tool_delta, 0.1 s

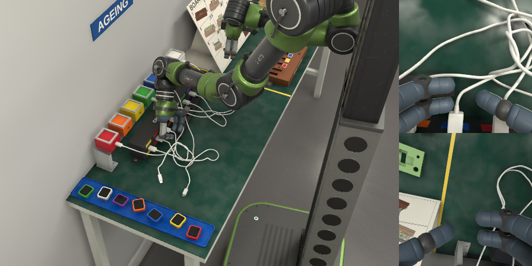R 108 1136 1491, -8 100 1, -12 0 -99, 22, tips 0 -20 130, 12 19 131, -12 19 131. L -87 1260 1202, 22 97 -10, -43 0 -90, 22, tips 0 20 129, 12 -19 131, -12 -19 131. Base. Camera 1292, 0 72 69, 100 0 0

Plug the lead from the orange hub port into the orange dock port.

R500500500500500500499t500500500i500500500m500500500 L491500497500500500501t500500500i500500500m500500500 B500500500
